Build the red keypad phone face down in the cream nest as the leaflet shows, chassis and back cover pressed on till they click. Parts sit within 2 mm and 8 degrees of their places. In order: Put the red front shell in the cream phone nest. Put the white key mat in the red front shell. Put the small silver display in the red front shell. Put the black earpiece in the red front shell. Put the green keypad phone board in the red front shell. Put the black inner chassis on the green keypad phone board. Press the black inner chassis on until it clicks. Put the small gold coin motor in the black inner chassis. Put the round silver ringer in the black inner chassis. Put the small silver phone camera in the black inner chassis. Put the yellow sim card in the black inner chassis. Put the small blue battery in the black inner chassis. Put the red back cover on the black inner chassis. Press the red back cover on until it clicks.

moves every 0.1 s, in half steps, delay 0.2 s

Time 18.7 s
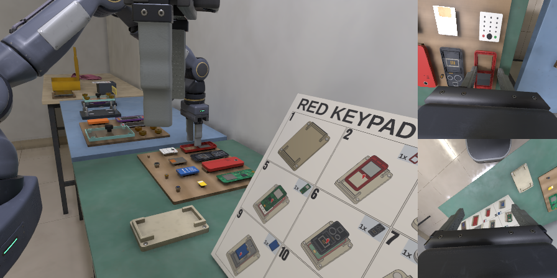C518 R490516320500600500500500600110e423447280 L490577472500600500453500589047e438475431

hold
L498490500
L498478500
L498472498
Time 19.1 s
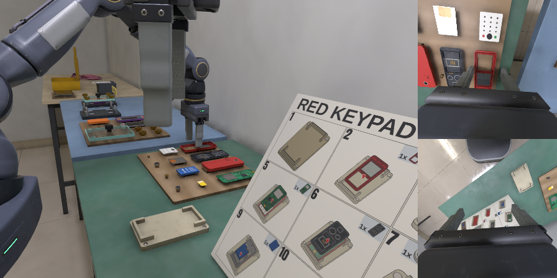C518 R490516320500600500500500600110e423447280 L490577472500600500453500589062e438475431

L498472498
L498480498
hold
hold
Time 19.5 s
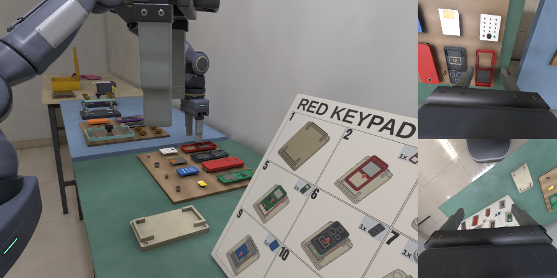C518 R490516320500600500500500600110e423447280 L489573472500600500453500588062e437473431

hold
L504504498
L508512499500502500500
L512520497
L512522497
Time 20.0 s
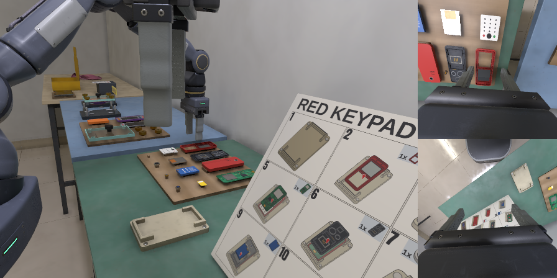C518 R490516320500600500500500600110e423447280 L490572472500600500453500588062e437473430

L512522497
L510522499
L504516498
L500510498
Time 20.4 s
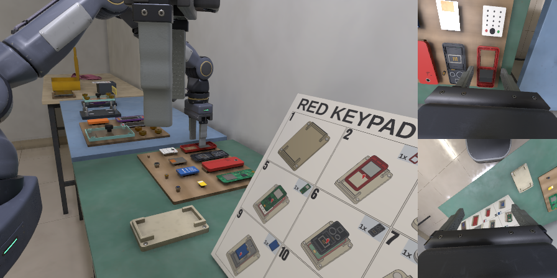C518 R490516320500600500500500600110e423447280 L493577472500600500454500589062e440476431

L498504498
hold
hold
L498498500500500500485
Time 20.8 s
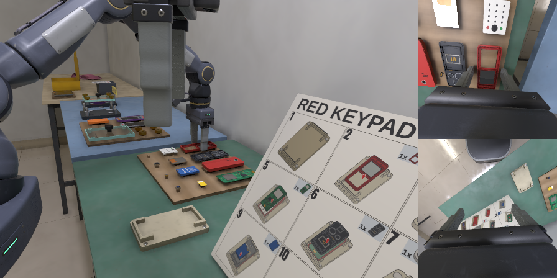C518 R490516320500600500500500600110e423447280 L494580472500600500454500589062e442478432

hold
hold
hold
hold
hold
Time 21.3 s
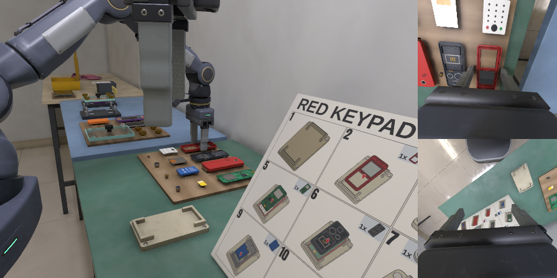C518 R490516320500600500500500600110e423447280 L494580472500600500454500589058e442479432

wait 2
L498482496
L499468494
L496462478
L494466455
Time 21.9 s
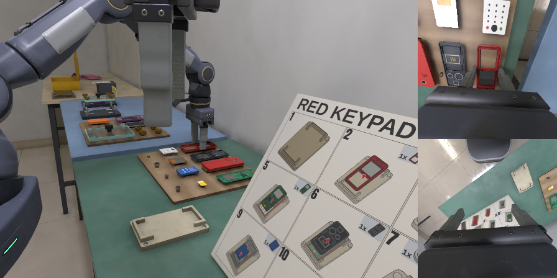C518 R490516320500600500500500600110e423447280 L494579472500600500454500589049e441478432

L492478431
L490490411
L487496394
L486498384
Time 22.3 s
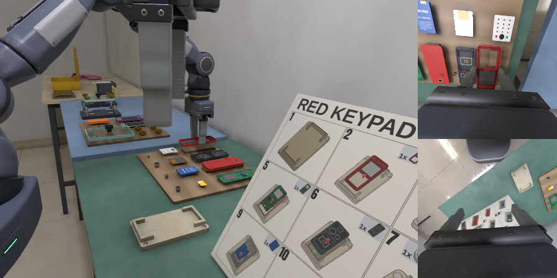C518 R490516320500600500500500600110e423447280 L493573464500600500454500589049e438471427

L486498382
L486498380
L486498380
L486498382
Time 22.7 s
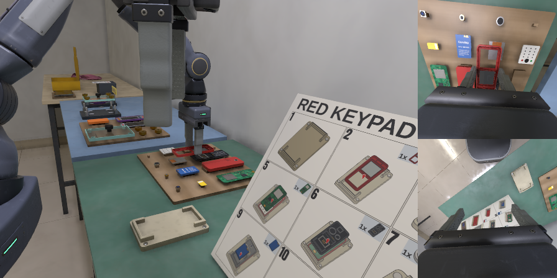C518 R490516320500600500500500600110e423448280 L490573440500600500454500589049e435463418

L488498385
L486498382
L486498380
L486498384
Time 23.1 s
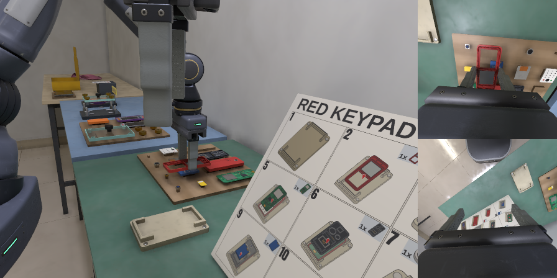C518 R490516320500600500500500600110e423448280 L488573415500600500454500589049e434458410

L486498384
L486498386
L489498399
L489502415
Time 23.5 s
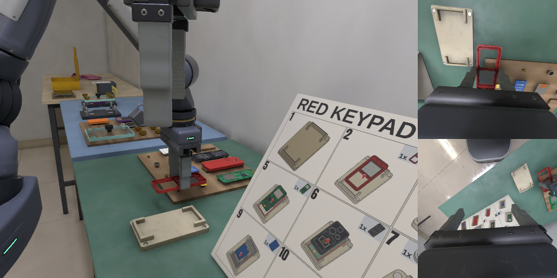C518 R490516320500600500500500600110e423448280 L485573390500600500454500589049e435455400

L492508435498498500500
L494516453
L496520476
L499518492
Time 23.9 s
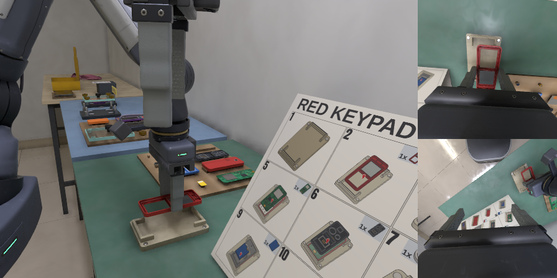C518 R490516320500600500500500600110e423448280 L483574372500600500454500589049e437454391

L498510500
hold
L498500500
hold
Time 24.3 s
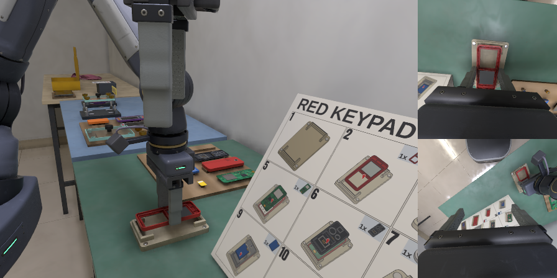C518 R490516320500600500500500600110e423448280 L483578369500600500453500588049e440456388

hold
hold
hold
L498500502
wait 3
L498500500
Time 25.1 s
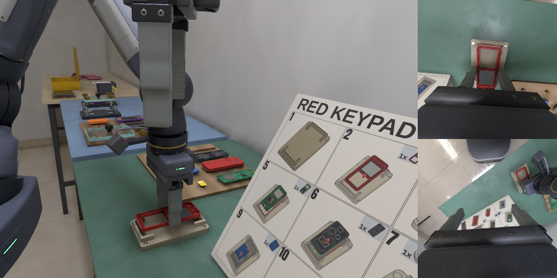C518 R490516320500600500500500600110e423447280 L483578369500600500453500588049e440456388

L498504502
L498508502
L500510500e510506503
L500508500e510506503
L498508500e508506499
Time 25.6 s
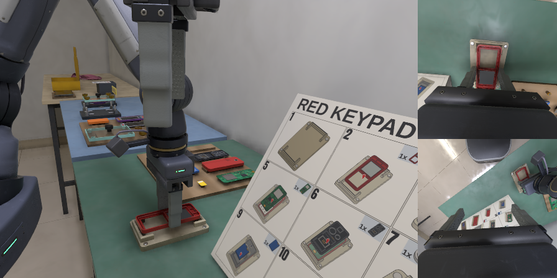C518 R490516320500600500500500600110e423448280 L483579369500600500453500588049e441457388

L498510500500500500497e508506497
L498510500e508506497
L498506500e506504499
Le504502500
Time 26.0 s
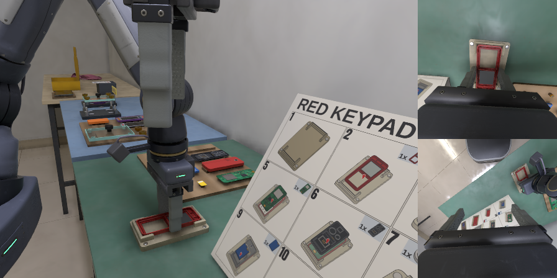C518 R490517320500600500500500600110e423448280 L483582369500600500454500589049e443458388

hold
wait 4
L498500500500500498505
hold
hold
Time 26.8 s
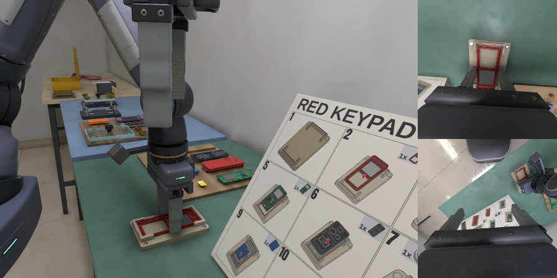C518 R490516320500600500500500600110e423447280 L483582369500600500454500589049e443458388

hold
hold
hold
hold
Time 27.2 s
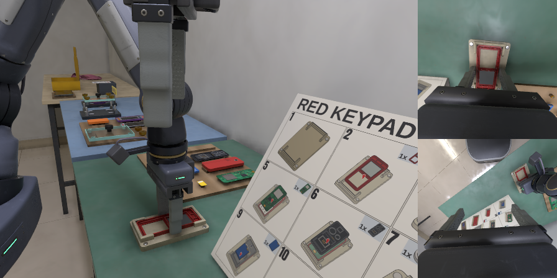C518 R490516320500600500500500600110e423447280 L483582369500600500454500589054e443458388

hold
L498482500
L498466504
L496454518
L493454538
L490466563
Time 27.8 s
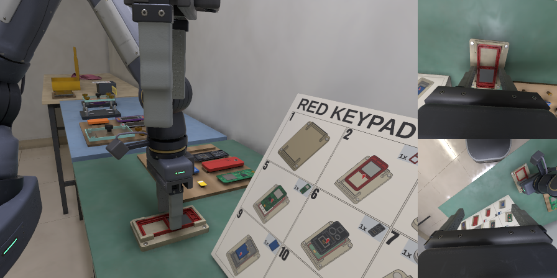C518 R490516320500600500500500600110e423447280 L483579369501600500454501589054e441456389

L487486585
L485496603
L484498613
L484500617
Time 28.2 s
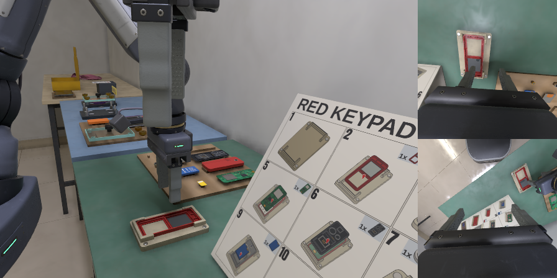C518 R490516320500600500500500600110e423447280 L481572382501600500453501589054e433453397

L484500615
L484498617
L484498617502500500500
L482498619
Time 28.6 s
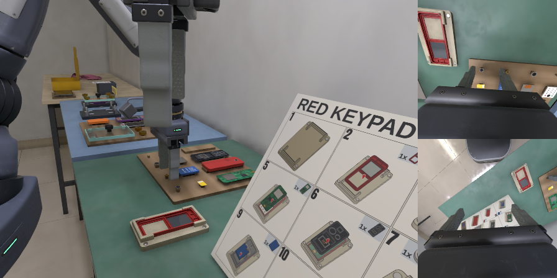C518 R490516320500600500500500600110e423447280 L478572406501600499454501589054e427453407

L484498615
L484498615
L484500615
L485498605
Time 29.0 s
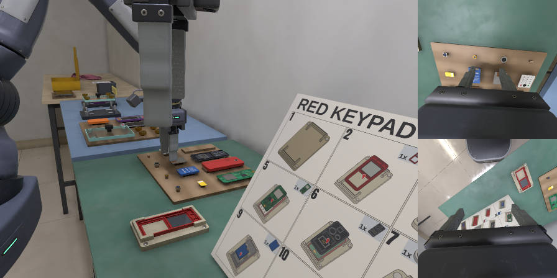C518 R490516320500600500500500600110e423447280 L475572432501600500454501589054e424455415

L486498591
L488500571
L492504549
L496512528
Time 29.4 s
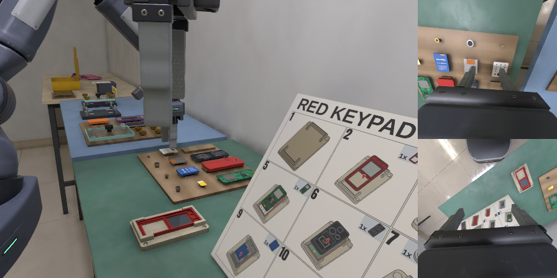C518 R490516320500600500500500600110e423447280 L472572454500600500454501589054e425459422

L497516510
L498510500
hold
hold
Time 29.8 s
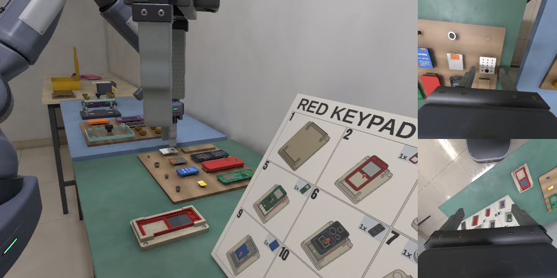C518 R490516320500600500500500600110e423447280 L471575462500600500454500589054e426462425

hold
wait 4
L500496498
hold
hold
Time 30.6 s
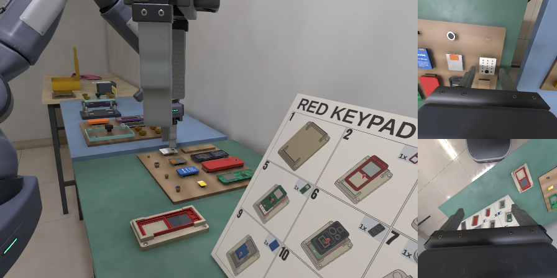C518 R490516320500600500500500600110e423447280 L471575462500600500454500589054e427462426

hold
L498506498
L498514498
L498520498
L498518498
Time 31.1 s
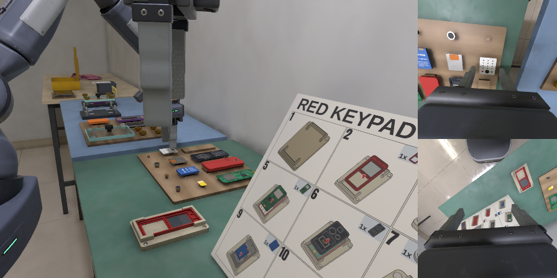C518 R490516320500600500500500600110e423447280 L471576462500600500454500589054e427463426

L498514498
L500510500
hold
hold
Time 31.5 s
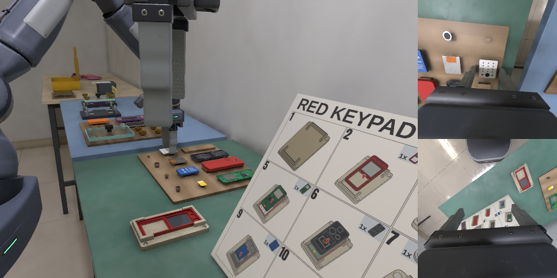C518 R490516320500600500500500600110e423447280 L471580462500600500454500589054e429464427

L498498498500500500484
hold
hold
hold
hold
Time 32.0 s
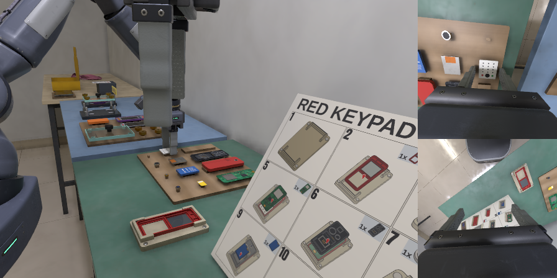C518 R490516320500600500500500600110e423447280 L471581462500600500454500589053e430465427

hold
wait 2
L498482498
L499466494
L498460476
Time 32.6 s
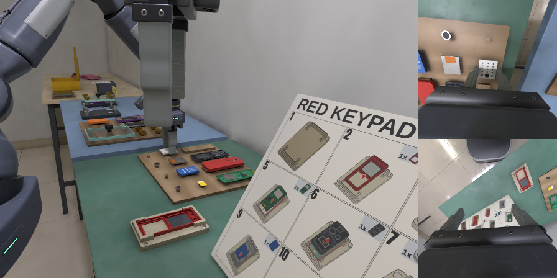C518 R490516320500600500500500600110e423447280 L471581462500600500454500589040e430465427

L500466452
L504480426
L506492404
L506498388
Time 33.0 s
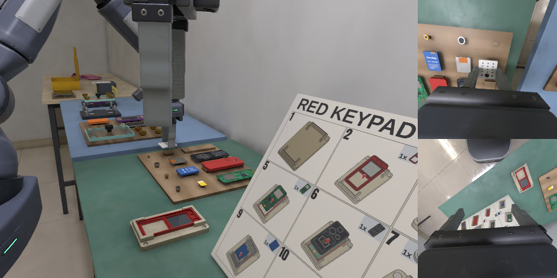C518 R490516320500600500500500600110e423447280 L472573455501600500454500589040e426460423

L506498382
L507498376
L507498376
L505498374
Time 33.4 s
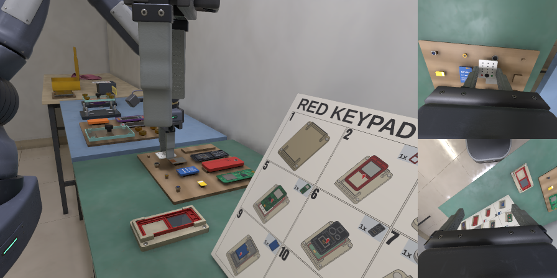C518 R490516320500600500500500600110e423447280 L473573431500600500454500589040e424456416

L505498376
L507498376
L506498380
L506500380
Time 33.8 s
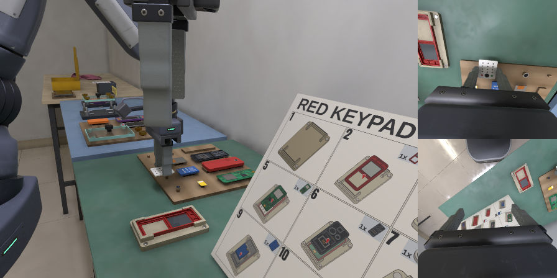C518 R490516320500600500500500600110e423447280 L475573405500600500454500589040e426453407

L506500380
L505498394
L504500412
L502512432
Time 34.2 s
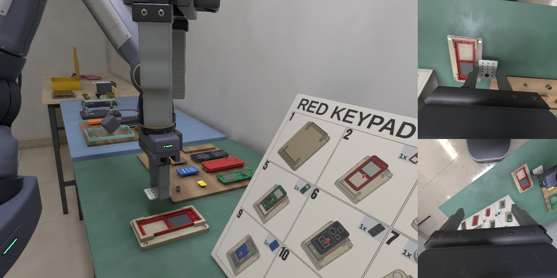C518 R490516320500600500500500600110e423447280 L476573379500600501454500589040e431452397

L502522452
L500526476
L499522492
L498512500
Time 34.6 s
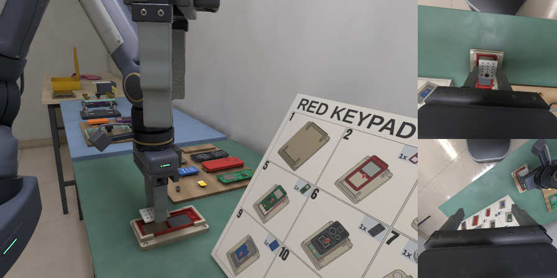C518 R490516320500600500500500600110e423447280 L477576366500600500454500589040e436454388

hold
L498500500
hold
hold
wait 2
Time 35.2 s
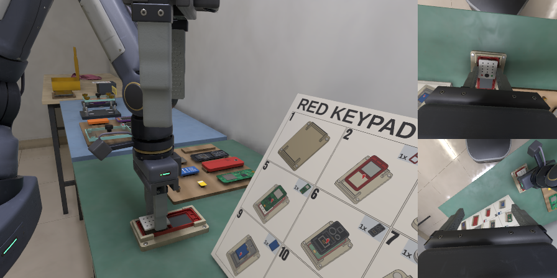C518 R490516320500600500500500600110e423447280 L477579366500600500454500589040e439455386

hold
L498500502
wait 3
L500502500
L500506500
L500506500
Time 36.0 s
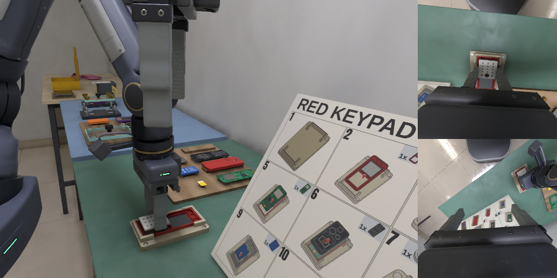C518 R490516320500600500500500600110e423447280 L477579366500600500454500589040e439455386

L498504500
L498502500
L498500500500500500505
hold
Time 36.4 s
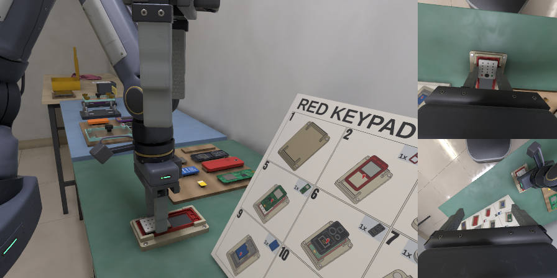C518 R490516320500600500500500600110e423447280 L477581366500600500454500589040e440456386

hold
hold
hold
hold
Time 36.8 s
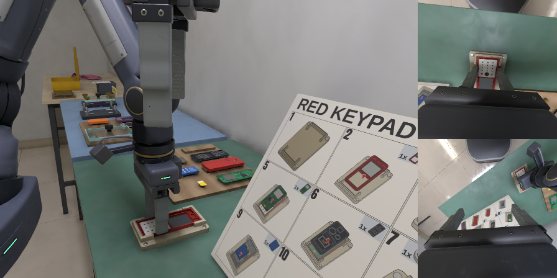C518 R490516320500600500500500600110e423447280 L477581366500600500454500589045e440456386

L498482500
L497466506
L500460524
L500464548500500500504
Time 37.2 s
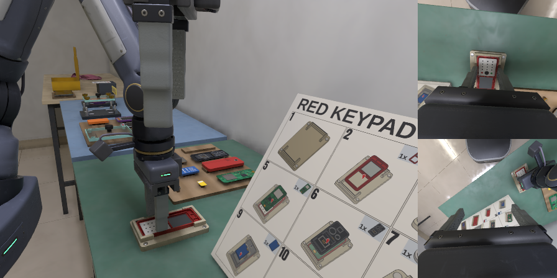C518 R490516320500600500500500600110e423447280 L477578366500600500454500589045e439455386

L501478578
L501490600
L502498619
L501500623
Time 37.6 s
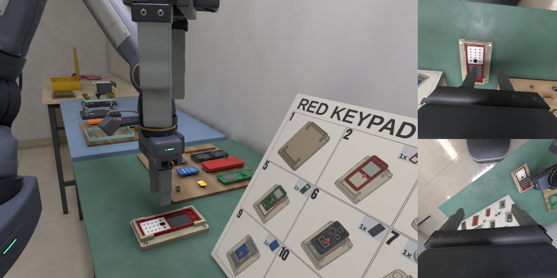C518 R490516320500600500500500600110e423447280 L478572379500600500454500589045e432452394

L501500627
L501498627
L501498625
L501498627
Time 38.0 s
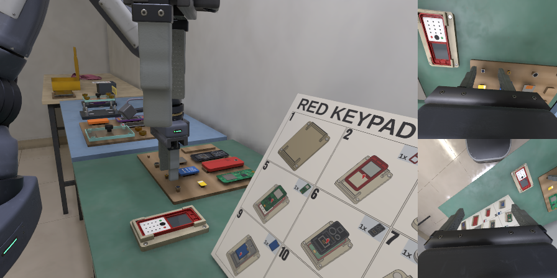C518 R490516320500600500500500600110e423447280 L478573405500600499454501589049e428453405

L502498619
L501498606
L501500582502502500500
L501504560
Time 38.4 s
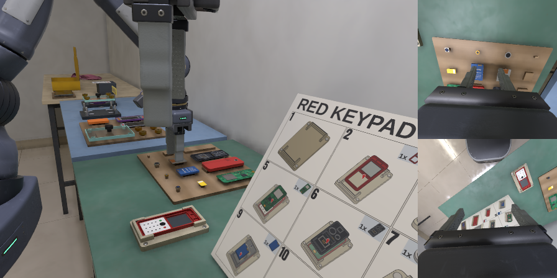C518 R490516320500600500500500600110e423447280 L479572431500600499454501589049e427456414

L499512532
L499516512
L500510500
hold
